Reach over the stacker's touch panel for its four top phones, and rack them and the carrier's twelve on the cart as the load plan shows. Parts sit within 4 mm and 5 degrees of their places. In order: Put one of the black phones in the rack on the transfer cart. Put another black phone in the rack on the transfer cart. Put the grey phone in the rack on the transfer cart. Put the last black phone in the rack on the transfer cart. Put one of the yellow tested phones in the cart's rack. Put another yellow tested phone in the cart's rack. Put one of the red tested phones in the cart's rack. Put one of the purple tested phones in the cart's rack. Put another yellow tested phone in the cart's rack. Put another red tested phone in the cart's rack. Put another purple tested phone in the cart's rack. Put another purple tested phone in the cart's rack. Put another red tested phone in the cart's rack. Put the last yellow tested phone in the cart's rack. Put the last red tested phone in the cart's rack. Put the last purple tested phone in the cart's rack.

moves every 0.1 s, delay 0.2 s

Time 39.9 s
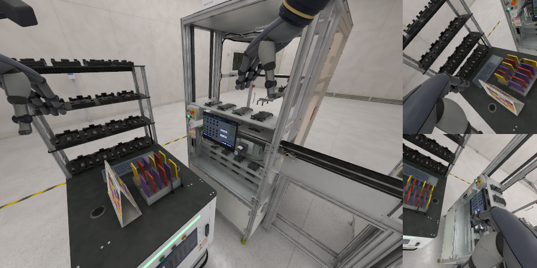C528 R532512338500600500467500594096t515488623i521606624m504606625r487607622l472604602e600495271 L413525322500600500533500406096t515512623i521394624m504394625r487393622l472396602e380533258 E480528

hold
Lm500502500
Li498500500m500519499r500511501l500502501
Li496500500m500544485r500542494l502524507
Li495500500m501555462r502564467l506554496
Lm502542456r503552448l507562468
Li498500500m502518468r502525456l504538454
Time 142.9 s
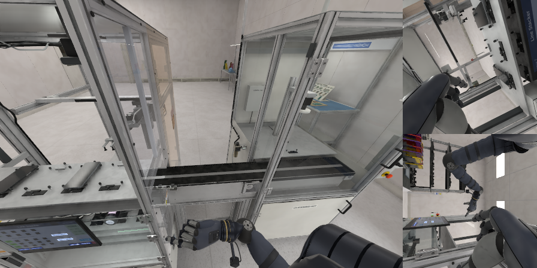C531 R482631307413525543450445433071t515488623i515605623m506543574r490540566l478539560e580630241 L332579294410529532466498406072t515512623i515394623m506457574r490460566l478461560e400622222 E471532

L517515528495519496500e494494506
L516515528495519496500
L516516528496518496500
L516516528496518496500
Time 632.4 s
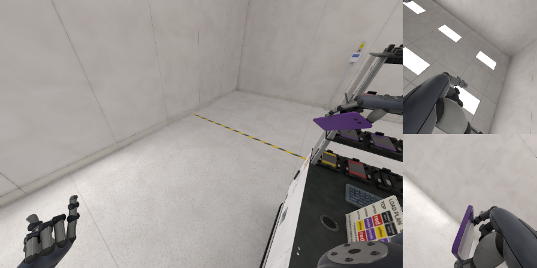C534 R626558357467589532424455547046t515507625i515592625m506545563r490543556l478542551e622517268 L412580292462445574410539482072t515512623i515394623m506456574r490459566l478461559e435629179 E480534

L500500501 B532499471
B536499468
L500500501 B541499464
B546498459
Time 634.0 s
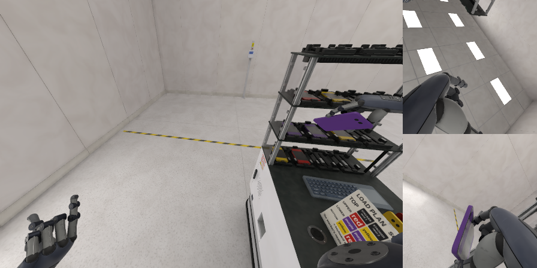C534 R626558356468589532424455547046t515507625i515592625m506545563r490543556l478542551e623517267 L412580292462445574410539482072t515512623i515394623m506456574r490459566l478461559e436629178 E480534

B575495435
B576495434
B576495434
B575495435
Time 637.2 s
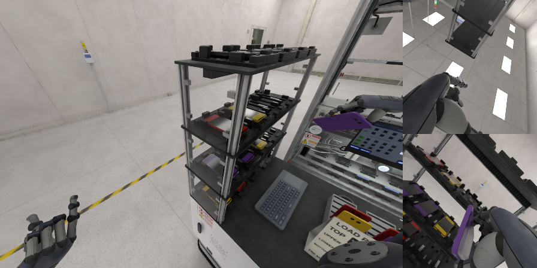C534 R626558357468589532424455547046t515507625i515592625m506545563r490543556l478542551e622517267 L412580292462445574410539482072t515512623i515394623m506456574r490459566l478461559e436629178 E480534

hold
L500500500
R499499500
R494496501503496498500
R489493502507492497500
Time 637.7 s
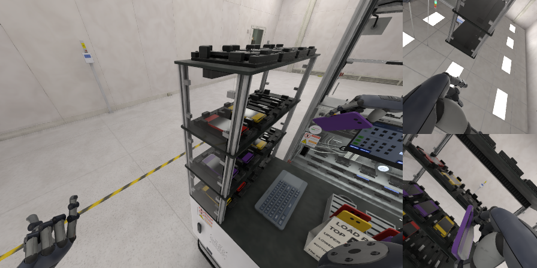C534 R626558357468589532424455547046t515507625i515592625m506545563r490543556l478542551e622517267 L412580291462445574410539482072t515512623i515394623m506456574r490459566l478461559e436629178 E480534

R484490503510488496500
R482489503511486495500
R482488504512486494500
R484489504512486494500
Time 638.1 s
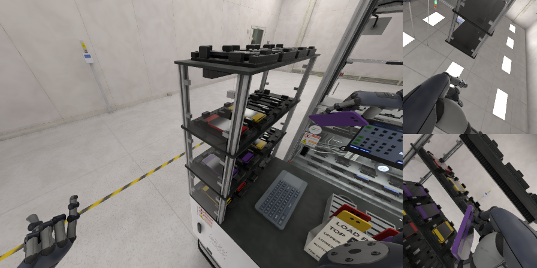C534 R621555358467587537416455531046t515507625i515592625m506545563r490543556l478542551e622517267 L412580292462445574410539482072t515512623i515394623m506456574r490459566l478461559e436629178 E480534

R486490503512486495500
R489492503513486495500
R490492504513487494500
R491493504513487494500
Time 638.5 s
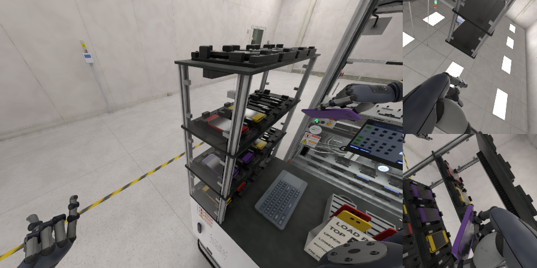C534 R614550360466582546409460505046t515507625i515592625m506545563r490543556l478542551e623519269 L412580292462445574410539482072t515512623i515394623m506456574r490459566l478461559e436629178 E480534

R490494504513487494500
R489495504513487495500
R489496504513487495500
R490498505513487494500
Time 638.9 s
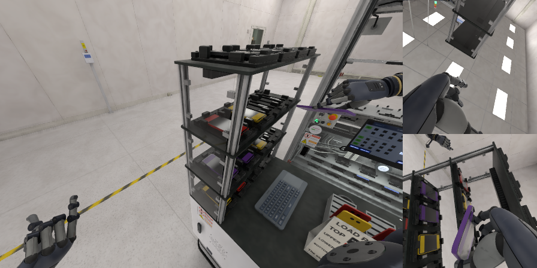C534 R610548362464576554407470480046t515507625i515592625m506545563r490543556l478542551e623521272 L412580292462445574410539482072t515512623i515394623m506456574r490459566l478461559e436629178 E480534

R489498505513487494500
R487500506513487494500
R484501509513487494500
R480502514513488494500
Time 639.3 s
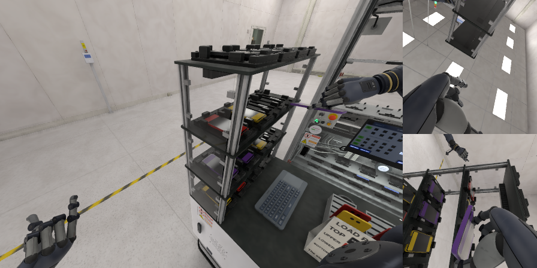C534 R605547365458568561411484457046t515507625i516592625m506545563r490543556l478542551e623523275 L412580292462445574410539482072t515512623i515394623m506456574r490459566l478461559e436629178 E480534

R473503522510491496500
R466503531506494498500t502524497
R464503535503497499500
R464502536
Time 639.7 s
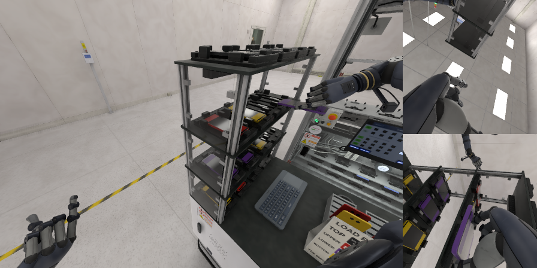C534 R595548373453561564418498442046t515507625i516592625m506545563r490543556l478542551e621524282 L412580292462445574410539482072t515512623i515394623m506456574r490459566l478461559e436629178 E480534

R467501532
R471500529
R474500526
R478500522
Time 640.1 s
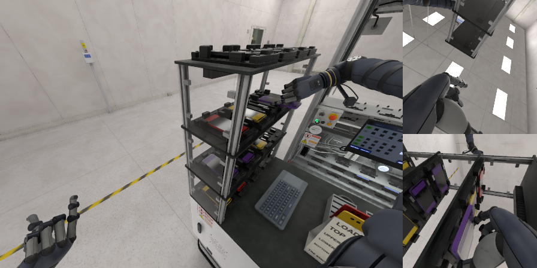C534 R581549387453561564420500441046t517507625i516592625m506545563r490543556l478542551e612521295 L412580291461445574410539482072t515512623i515394623m506456574r490459566l478461559e436629178 E480534

R486499514
Rt499524498i501473499
hold
hold
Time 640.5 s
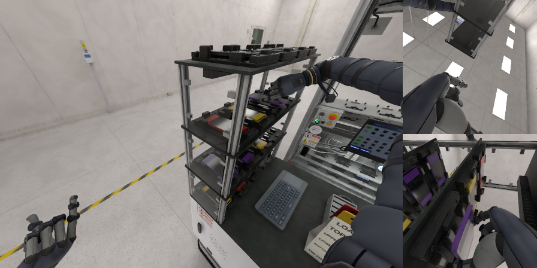C534 R573549395453560564419500441046t517507625i516592625m506545563r490543556l478542551e605520304 L412581291461445574410539482072t515512623i515394623m506456574r490459566l478461559e436629178 E480534

hold
hold
R499500500
hold
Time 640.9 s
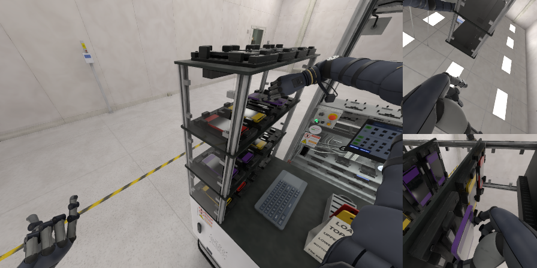C534 R573549395453560565419500441047t516506625i515591626m506545563r490543556l478542551e604520304 L412580292462445574410539482072t515512623i515394623m506456574r490459566l478461559e436629178 E480534

hold
R496503504501500500500
R491506508502500501500
R490508509
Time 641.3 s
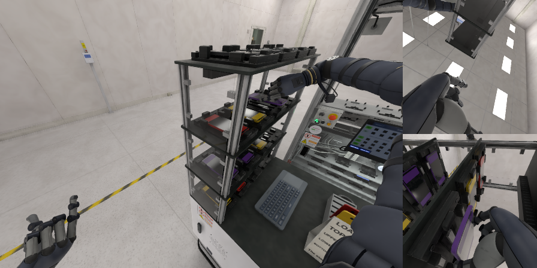C534 R573549395453560565419500441047t516506625i515591626m506545563r490543556l478542551e604520304 L412580292462445574410539482072t515512623i515394623m506456574r490459566l478461559e436629178 E480534

R493507506
R497508502
R500509499
R501509498
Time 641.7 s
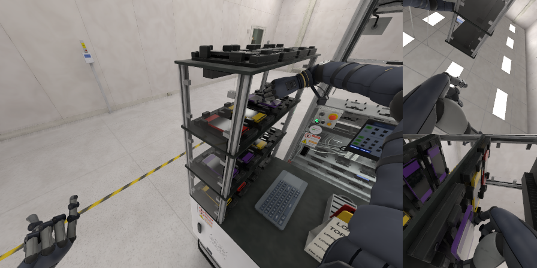C534 R569553399452559565419500441047t516506625i515591626m506545563r490543556l478542551e603521306 L412580291461445574410539482072t515512623i515394623m506456574r490459566l478461559e436629178 E480534

R501507499
R500504500
hold
hold
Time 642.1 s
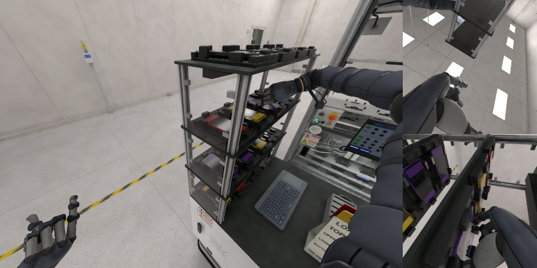C534 R570556399452559566419500441047t515506625i515591626m506545563r490543556l478542551e603522307 L412580292462445574410539482072t515512623i515394623m506456574r490459566l478461559e436629178 E480534

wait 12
Rt499525498i502475499
hold
hold
hold
hold
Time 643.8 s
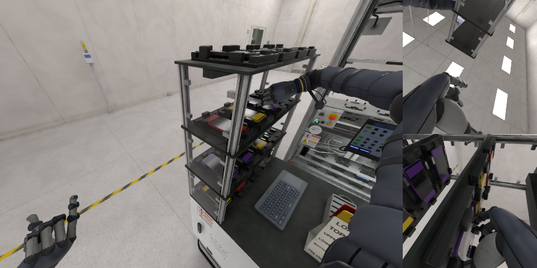C534 R569556399452559565419500441047t514506625i515591626m506545563r490543556l478542551e604522307 L412580292462445574410539482072t515512623i515394623m506456574r490459566l478461559e436629178 E480534

Rt502525498
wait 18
Rt503526498
hold
hold
hold
Rt501525498
